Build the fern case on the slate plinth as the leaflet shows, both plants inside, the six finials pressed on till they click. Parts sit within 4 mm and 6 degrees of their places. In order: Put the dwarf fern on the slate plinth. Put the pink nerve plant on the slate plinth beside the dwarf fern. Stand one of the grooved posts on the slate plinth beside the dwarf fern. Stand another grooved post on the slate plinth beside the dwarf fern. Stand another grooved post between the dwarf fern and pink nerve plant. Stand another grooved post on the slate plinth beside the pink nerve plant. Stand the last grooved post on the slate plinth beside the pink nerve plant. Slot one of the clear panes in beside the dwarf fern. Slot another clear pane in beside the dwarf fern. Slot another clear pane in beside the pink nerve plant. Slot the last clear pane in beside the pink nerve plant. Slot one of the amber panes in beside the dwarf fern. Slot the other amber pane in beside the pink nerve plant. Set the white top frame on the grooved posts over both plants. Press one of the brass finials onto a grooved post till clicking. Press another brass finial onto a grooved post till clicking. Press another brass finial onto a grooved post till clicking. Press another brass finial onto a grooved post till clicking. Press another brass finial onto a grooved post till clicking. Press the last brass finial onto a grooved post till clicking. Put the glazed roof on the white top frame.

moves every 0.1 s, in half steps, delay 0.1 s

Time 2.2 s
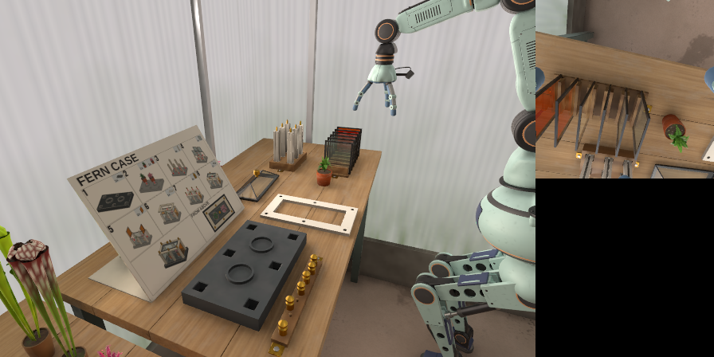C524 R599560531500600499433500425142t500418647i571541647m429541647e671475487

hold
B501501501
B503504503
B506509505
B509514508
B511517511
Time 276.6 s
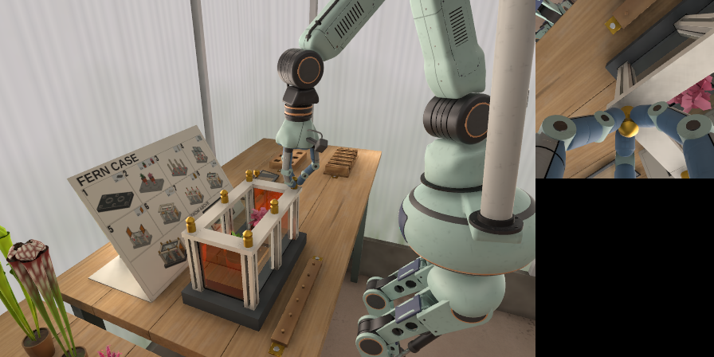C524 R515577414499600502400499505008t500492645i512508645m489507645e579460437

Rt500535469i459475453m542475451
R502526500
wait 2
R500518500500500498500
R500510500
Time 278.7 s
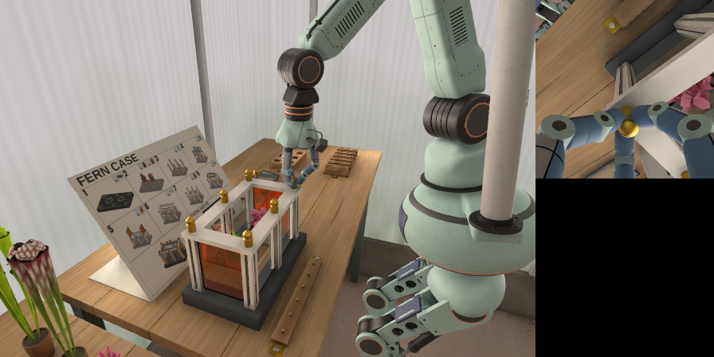C524 R515577414498600502400498505008t500491644i512507645m489506645e580460437

Rt500497500i502501500m498502500
Rt500496499i503502499m497502499
Rt500491500i506503500m495503500
Rt500491501i507504501m494504500
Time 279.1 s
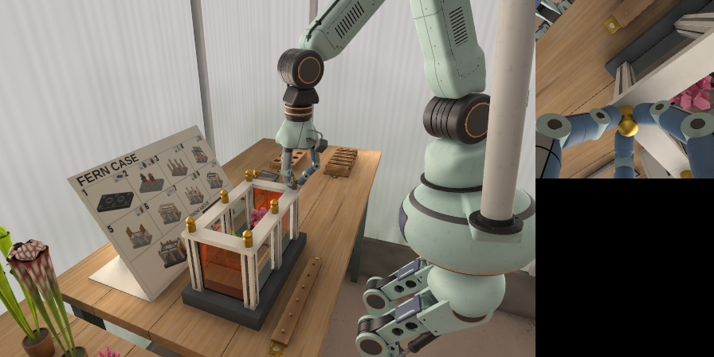C524 R515577414498600502400498505015t500487645i515509645m486508646e580460437

Ri504502502m496503501
Rt500497501i501500501m498501501
Rt500499501
hold
hold
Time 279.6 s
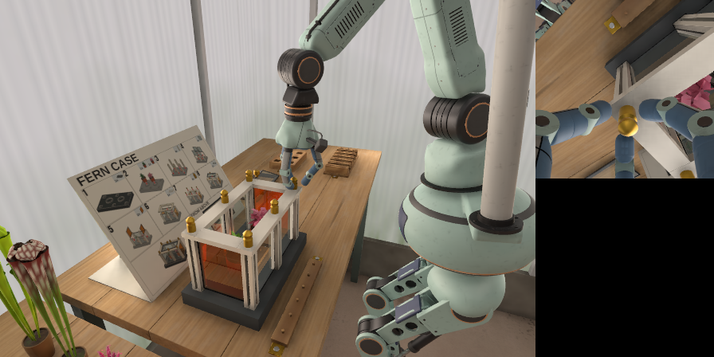C524 R515577414499600502400498505029t500478647i520511646m481511647e580460437

hold
R500482500
R500466504500502500500t500495500i504502500m496503500
R494460528500508500500
R485468557500514500500
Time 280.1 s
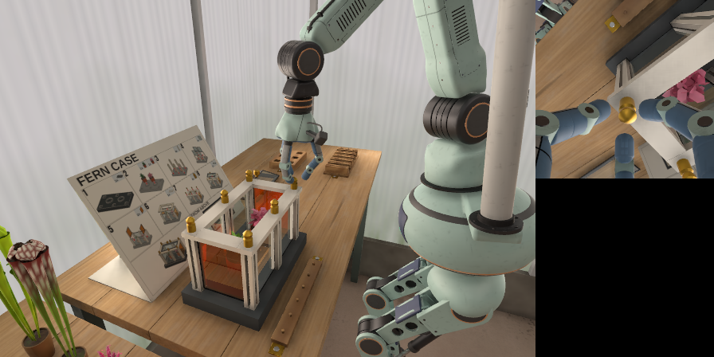C524 R514572415498600502400498506032t500476647i521512646m479512647e582459437

R475492578498520500500
R472516592498526500500
R471528598500528500500
R472528596500526500500
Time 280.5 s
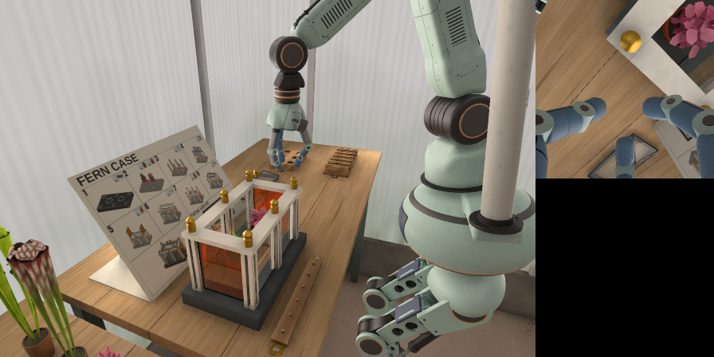C524 R509572433499600501403499523038t500473647i523513646m477514647e581459441

R474528596500526500500
R471530598502526500500
R471528598502526500500
R472528594500526500500
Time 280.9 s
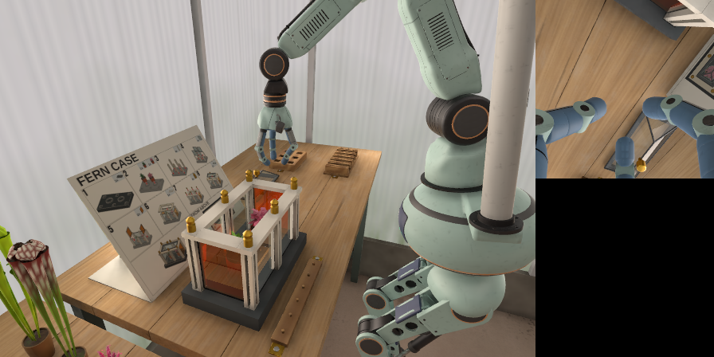C524 R502578454500600501409500542038t500473647i523513646m477514647e574463446

R474528594500526500500
R474528596502526500500
R472528596502526500500
R472528594500526500500
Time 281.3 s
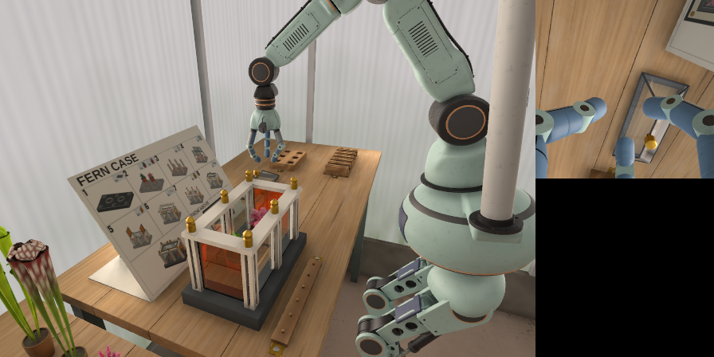C524 R496584475500600500419500559038t500473647i523513646m477514647e565470454

R472528596500526502500
R474530596500526502500
R477542582500522500500
R480554569502518500500
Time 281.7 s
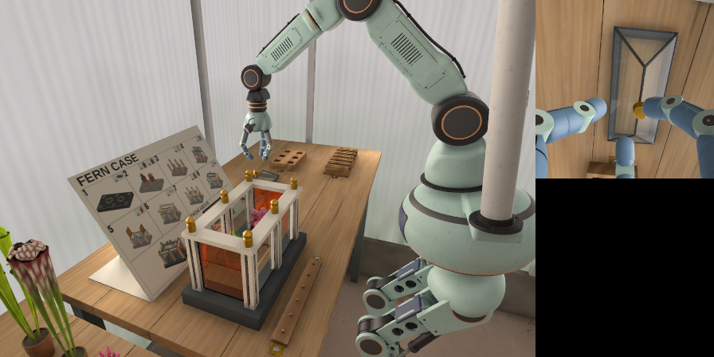C524 R490591495500600499432501574038t500473647i523513646m477514647e557479464

R486552541502512500500
R495542516
R500524502
hold
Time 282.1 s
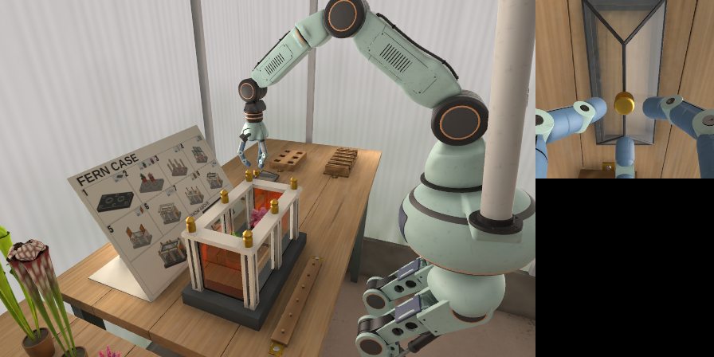C524 R487601503501600499438501578038t500473647i523513646m477514647e551488471

hold
R500500500
R500502500
R500514500
R500528500
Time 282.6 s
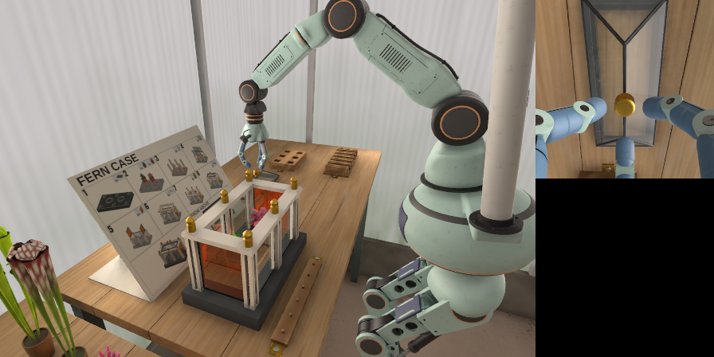C524 R487601503500600499438501578038t500473647i523513646m477514647e550489471

R500534500
R500532500
R500520500
hold
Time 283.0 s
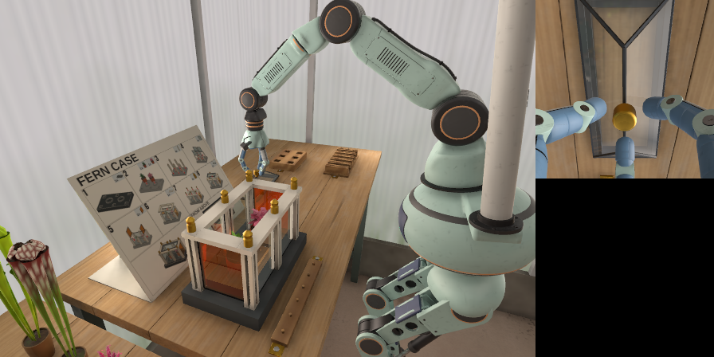C524 R487608503501600499438501578038t500473647i523513646m477514647e548492472

R500500500
Rt500506500i495498500m506496500
Rt500512500i490494500m511493500
Rt500512500i490494500
Rt500503499i496498499m504497498
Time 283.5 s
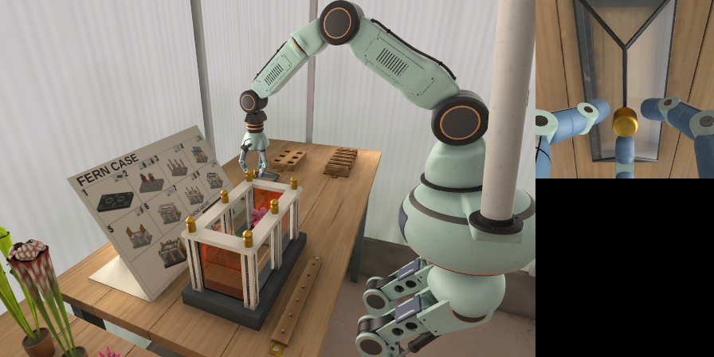C524 R487609503501600499438501578028t500479647i520511647m481511647e548492472

Rt500506497i492496496m508495495
Rt500510495i486492492m514492492
R500498500t500512494i485491491m515492491
R500488500m514492492
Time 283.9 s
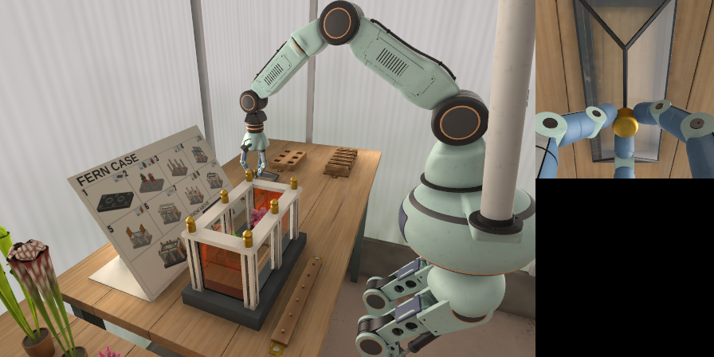C524 R487609503501600499438501578017t500484646i515508646m486507646e548492472

R500478500
R500474500
R500474498
R500484500
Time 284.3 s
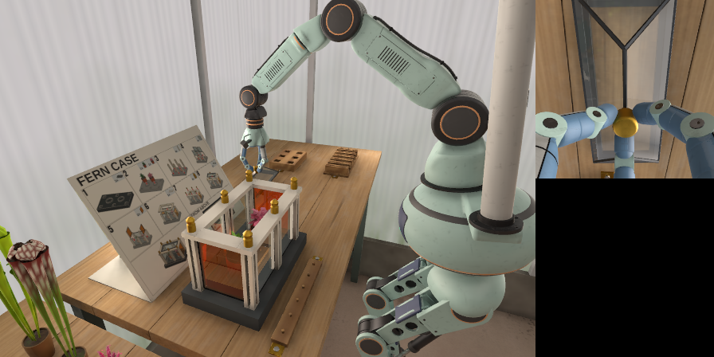C524 R487605503500600499438501578016t500484646i515508646m486507645e549490472

R500494500
hold
hold
R500480500
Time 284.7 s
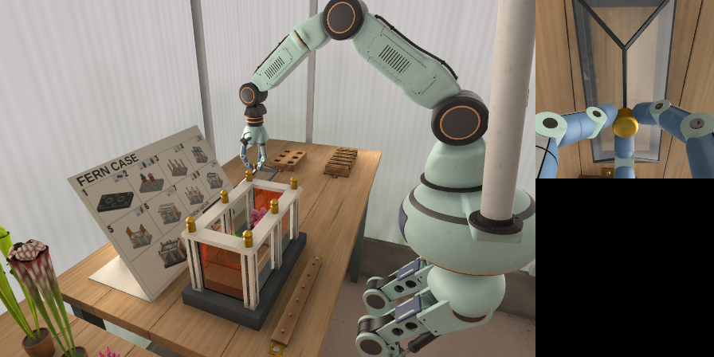C524 R487603503500600499438501578016t500484646i515508646m486507645e550489471

R500454500
R501424494
R499404486
R498396472
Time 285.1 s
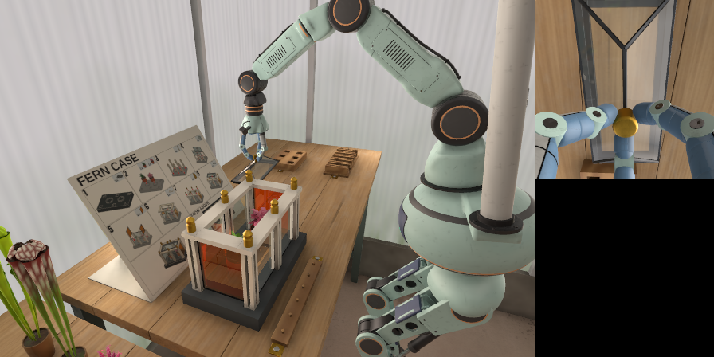C524 R487591502500600499437501578016t500484646i515508646m486507645e553485470

R500400458500500500500
R499408442
R498420426500502500500i486491492m514493493
R500436410
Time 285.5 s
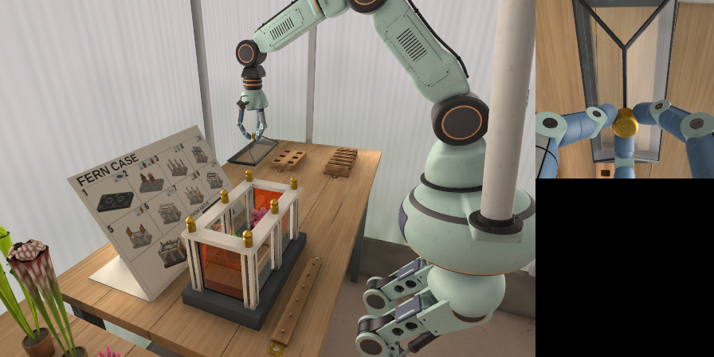C524 R487570492500600500438500578016t500484646i515508646m486507645e561475462

R500450404
R499458396498502500500
R499466398
R499468398
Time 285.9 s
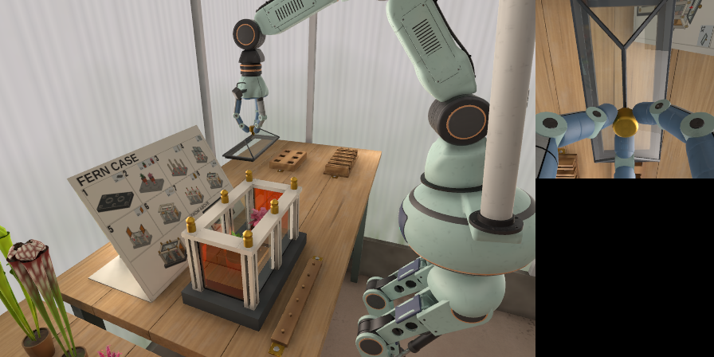C524 R487560470500600500439500579016t500484646i515508646m487508646e567468453

R497464393498502500500
R499464392
R499466394500502500500
R499466396
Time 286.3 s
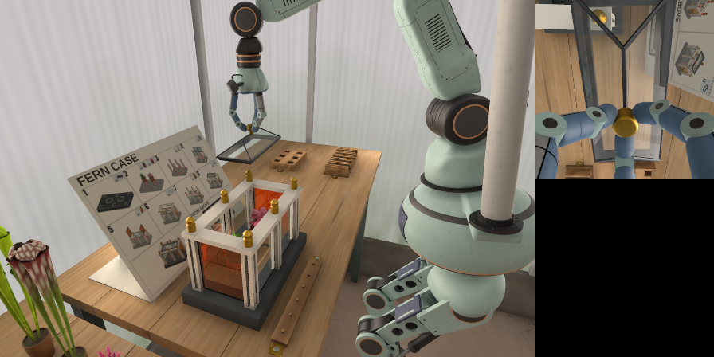C524 R488552447500600500440500580016t500484646i515508646m487508646e571465445

R497466395498502500500
R499466394
R499466394498502500500
R499464392498502500500
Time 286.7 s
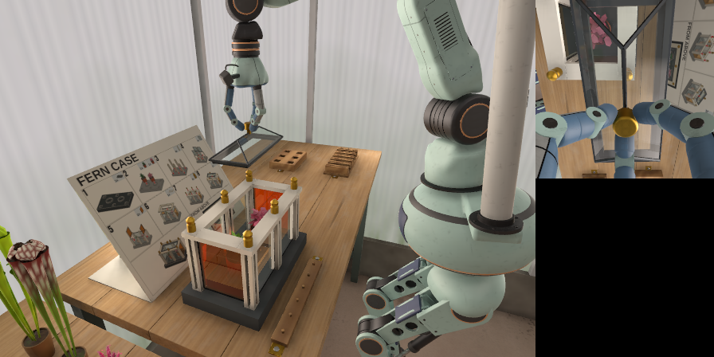C524 R488545423500600500441500580016t500484646i515508646m487508646e572464439

R499472398
R499492398498502500500
R499516402
R500550430
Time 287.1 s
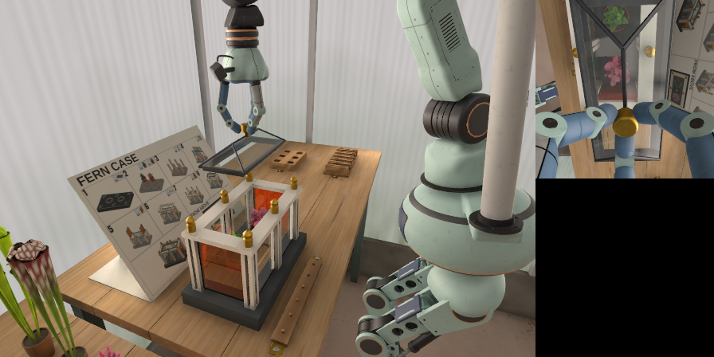C524 R488541401500600500442500581016t500484646i515508646m487508646e569466432

R499574462
R499568486
R500548498
R502524502
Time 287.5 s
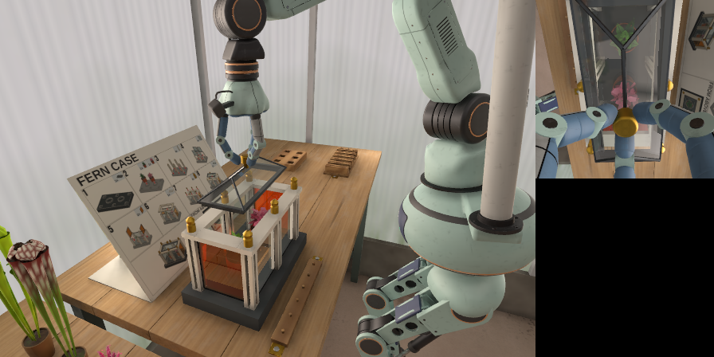C524 R488556393500600500442500581016t500484646i515508646m487508646e564469427

hold
Ri485491491m512493493
hold
R500500500
